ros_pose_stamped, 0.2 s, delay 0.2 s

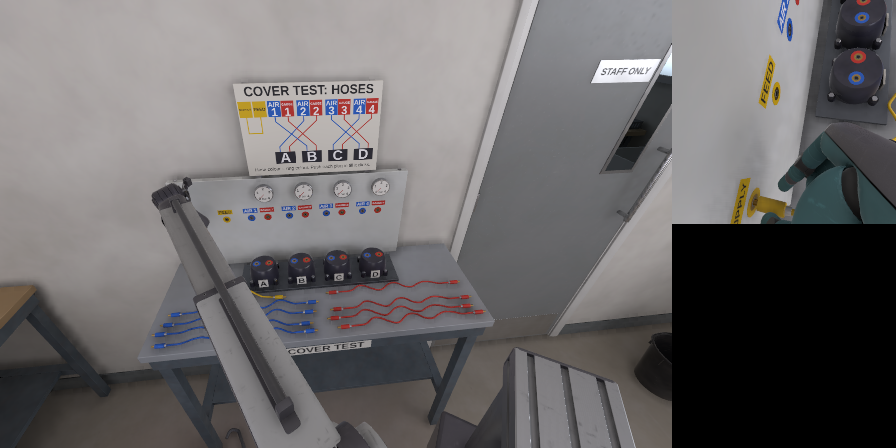R 828 -474 1087, 80 -26 -54, -60 -38 -70, 6, tips 16 31 121, 15 71 123, 7 33 76, -7 29 71, -18 30 64. Base. Head -64 35. Camera -7 90 1696, 35 -74 -58, -90 -43 0
pose: {position: {x: 0.8285, y: -0.4736, z: 1.0871}, orientation: {x: -0.697, y: 0.534, z: -0.450, w: 0.161}}
gripper: {position: 0.0061}
thumb: {thumb_x: 0.0159, thumb_y: 0.0305, thumb_z: 0.1211}
index: {index_x: 0.0147, index_y: 0.0706, index_z: 0.1231}
middle: {middle_x: 0.0070, middle_y: 0.0327, middle_z: 0.0760}
ring: {ring_x: -0.0075, ring_y: 0.0290, ring_z: 0.0708}
little: {little_x: -0.0178, little_y: 0.0297, little_z: 0.0641}
base: {forward: 0.0000, left: 0.0000, turn_left: 0.000}
head: {pan: -1.123, tilt: 0.615}

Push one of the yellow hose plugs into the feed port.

pose: {position: {x: 0.8106, y: -0.4753, z: 1.1016}, orientation: {x: -0.697, y: 0.535, z: -0.450, w: 0.160}}
gripper: {position: 0.0084}
thumb: {thumb_x: 0.0154, thumb_y: 0.0284, thumb_z: 0.1221}
index: {index_x: 0.0149, index_y: 0.0674, index_z: 0.1230}
middle: {middle_x: 0.0060, middle_y: 0.0353, middle_z: 0.0844}
ring: {ring_x: -0.0088, ring_y: 0.0305, ring_z: 0.0757}
little: {little_x: -0.0180, little_y: 0.0320, little_z: 0.0696}
